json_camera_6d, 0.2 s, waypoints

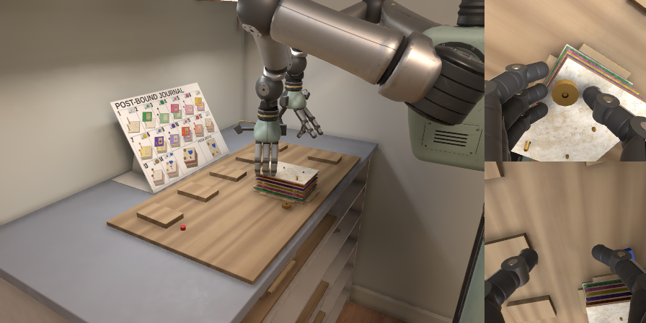R 170 -105 1303, -1 93 37, 78 24 -57, 52, tips 0 -36 145, 23 103 129, 0 34 147, -23 103 129. L 70 16 1096, -2 93 36, 8 -36 93, 34, tips 0 27 145, 23 -24 146, 0 -25 147, -23 -24 146. Base. Camera 1373, 1 -93 -37
{"right": {"position": [0.170, -0.105, 1.303], "rotation": [0.620, -0.282, 0.732, 0.785, 0.236, -0.573], "gripper": 0.052, "thumb": [0.000, -0.036, 0.145], "index": [0.023, 0.103, 0.129], "middle": [0.000, 0.034, 0.147], "ring": [-0.023, 0.103, 0.129]}, "left": {"position": [0.070, 0.016, 1.096], "rotation": [-0.997, -0.045, 0.068, 0.079, -0.361, 0.929], "gripper": 0.034, "thumb": [0.000, 0.027, 0.145], "index": [0.023, -0.024, 0.146], "middle": [0.000, -0.025, 0.147], "ring": [-0.023, -0.024, 0.146]}, "base": [0.000, 0.000, 0.000]}

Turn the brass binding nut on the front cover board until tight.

{"right": {"position": [0.171, -0.106, 1.303], "rotation": [0.620, -0.282, 0.732, 0.784, 0.237, -0.573], "gripper": 0.053, "thumb": [0.000, -0.036, 0.145], "index": [0.023, 0.103, 0.129], "middle": [0.000, 0.034, 0.147], "ring": [-0.023, 0.103, 0.129]}, "left": {"position": [0.070, 0.016, 1.097], "rotation": [-0.696, 0.254, -0.672, -0.718, -0.255, 0.648], "gripper": 0.035, "thumb": [0.000, 0.027, 0.145], "index": [0.023, -0.024, 0.146], "middle": [0.000, -0.025, 0.147], "ring": [-0.023, -0.024, 0.146]}, "base": [0.000, 0.000, 0.000]}
